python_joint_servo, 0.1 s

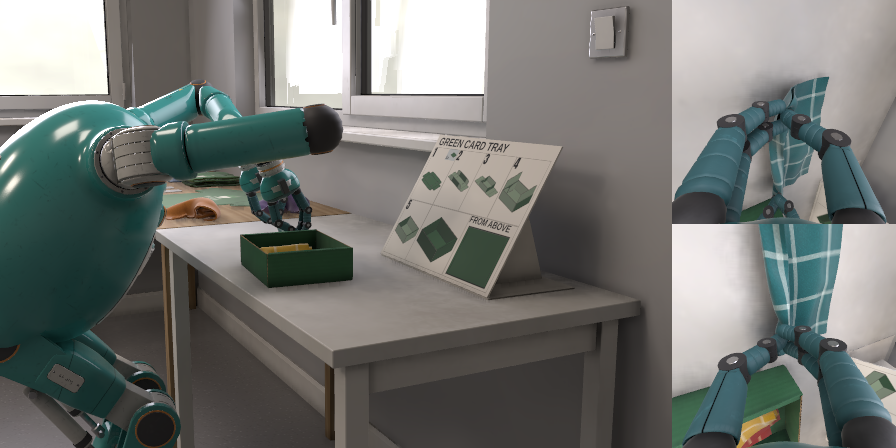R joints 126 53 -80 127 75 -89 103, 468 -46 51, 38 0 -92, 92 0 38, 0, tips 0 -5 146, 12 1 145, -12 6 148. L joints 138 72 -97 136 -106 74 97, 471 135 51, 40 0 -92, 92 -1 40, 0, tips 0 5 145, 12 -6 147, -12 -1 145. Torso joints 272. Base. Camera -93 -1705 365, 36 92 -17, 93 -37 -1
right.servo_j([2.201, 0.928, -1.388, 2.218, 1.302, -1.553, 1.793])
right.gripper.move(0.000)
right.move_thumb(0.000, -0.005, 0.146)
right.move_index(0.012, 0.001, 0.145)
right.move_middle(-0.012, 0.006, 0.148)
left.servo_j([2.400, 1.250, -1.698, 2.380, -1.849, 1.298, 1.702])
left.gripper.move(0.000)
left.move_thumb(0.000, 0.005, 0.145)
left.move_index(0.012, -0.006, 0.147)
left.move_middle(-0.012, -0.001, 0.145)
torso.move(0.272)
base.move(0.000, 0.000, 0.000)

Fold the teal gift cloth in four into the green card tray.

right.servo_j([2.214, 0.947, -1.354, 2.147, 1.381, -1.544, 1.704])
right.move_thumb(0.000, 0.004, 0.140)
right.move_index(0.012, -0.003, 0.143)
right.move_middle(-0.012, -0.004, 0.143)
left.servo_j([2.423, 1.257, -1.673, 2.296, -1.734, 1.296, 1.590])
left.move_thumb(0.000, -0.003, 0.141)
left.move_index(0.012, 0.002, 0.143)
left.move_middle(-0.012, 0.002, 0.143)
